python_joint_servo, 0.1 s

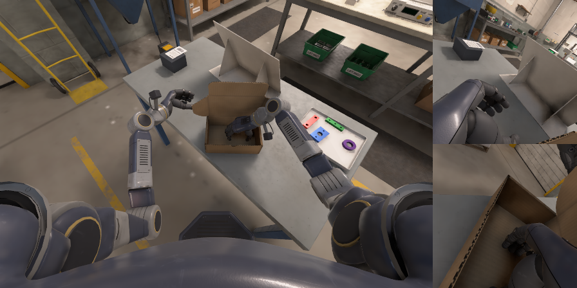R joints 37 39 -62 73 67 -76 -66, 491 -102 817, 0 0 -100, 12 99 0, 65, tips 15 6 124, 21 86 125, 4 86 125, -12 87 122, -28 89 109. L joints 6 13 1 93 48 -51 26, 583 99 964, 30 -86 -41, -94 -33 0, 45, tips 15 -18 125, 21 -77 126, 4 -78 126, -13 -78 122, -28 -80 109. Torso joints 610. Base. Head 0 60. Camera 98 1 1454, 50 0 -87, 0 -100 0
right.servo_j([0.640, 0.682, -1.077, 1.266, 1.175, -1.330, -1.151])
right.gripper.move(0.065)
right.move_thumb(0.015, 0.006, 0.124)
right.move_index(0.021, 0.086, 0.125)
right.move_middle(0.004, 0.086, 0.125)
right.move_ring(-0.012, 0.087, 0.122)
right.move_little(-0.028, 0.089, 0.109)
left.servo_j([0.097, 0.232, 0.010, 1.617, 0.835, -0.882, 0.450])
left.gripper.move(0.045)
left.move_thumb(0.015, -0.018, 0.125)
left.move_index(0.021, -0.077, 0.126)
left.move_middle(0.004, -0.078, 0.126)
left.move_ring(-0.013, -0.078, 0.122)
left.move_little(-0.028, -0.080, 0.109)
torso.move(0.610)
base.move(0.000, 0.000, 0.000)
head.move(0.001, 1.052)

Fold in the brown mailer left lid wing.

right.servo_j([0.639, 0.674, -1.081, 1.248, 1.171, -1.320, -1.167])
right.gripper.move(0.064)
right.move_thumb(0.015, 0.007, 0.124)
right.move_index(0.021, 0.086, 0.126)
left.servo_j([0.095, 0.219, -0.001, 1.636, 0.875, -0.930, 0.414])
left.gripper.move(0.047)
left.move_thumb(0.015, -0.016, 0.125)
left.move_middle(0.004, -0.077, 0.126)
